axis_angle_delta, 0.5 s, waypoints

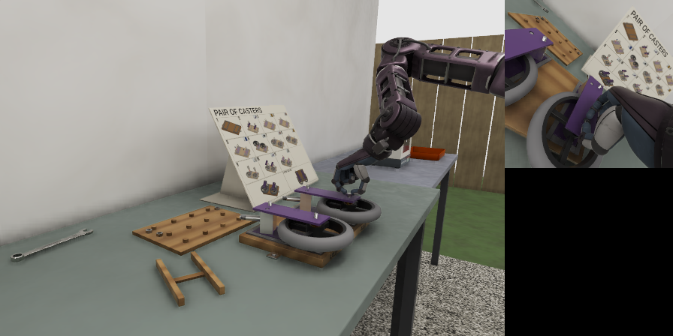R 436 -88 78, 0 0 -100, 94 -35 0, 4, tips 14 26 90, 15 48 93, 6 37 53, -8 36 47, -18 36 43. Base. Camera 372 726 307, 34 -92 -21, -94 -35 1

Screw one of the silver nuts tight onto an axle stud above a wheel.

position: 0.1 0.2 0.0; rotation: 0.00 0.01 1.00 45.9; gripper: 1.2; thumb: 0.0 -0.4 0.0; index: 0.0 0.9 -0.1; middle: 0.0 0.0 0.7; ring: 0.0 -0.2 0.6; little: 0.1 -0.2 0.6
base: 0.0 0.0 0.0
